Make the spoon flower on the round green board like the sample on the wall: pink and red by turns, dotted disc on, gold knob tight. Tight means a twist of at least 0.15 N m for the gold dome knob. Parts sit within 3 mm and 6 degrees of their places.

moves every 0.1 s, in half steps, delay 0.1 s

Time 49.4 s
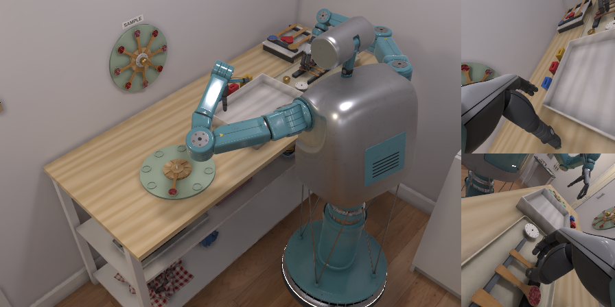C543 R584818730500600500430500428028t516526624i524569625m506569625e646768699 L484789631500600500526500404096t515512623i521394624m504394625e469768544

R500524500t500504500i500496500m500495500
R502512500t500504500i500496500m500495500
R500504500i500496500m500495500
Rt499504500i500496500m500495500
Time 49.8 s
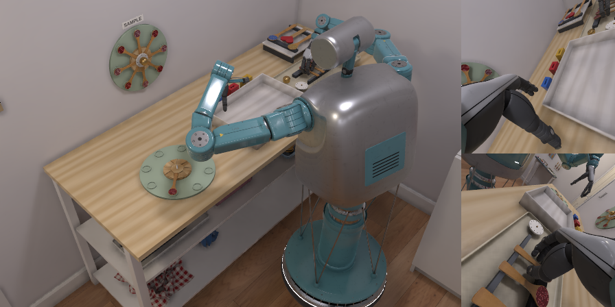C543 R583823730500600500430500428017t516531624i524564625m506562625e646770699 L484789631500600500526500404096t515512623i521394624m504394625e469768544

Rt499504500i500496500m500495500
Rt500504500i500495500m500495500
Rt500504500i500495500m500495500
Rt500499500i500495500m500495500
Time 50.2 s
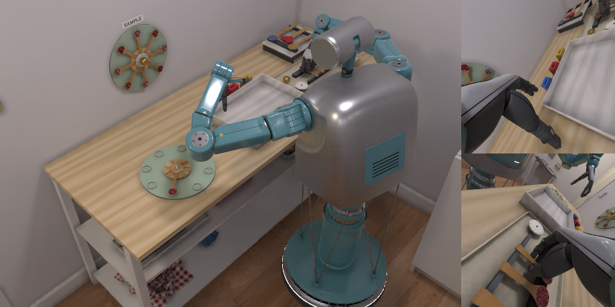C543 R583823730500600500430500428008t515534625i524559625m506557626e645770699 L484789631500600500526500404096t515512623i521394624m504394625e469768544

Rt500504499i500499499m500499499
Rt501510497i499498499m500498498
R500492500t502516495i499497498m500496497
R502476500500504500500i499495498
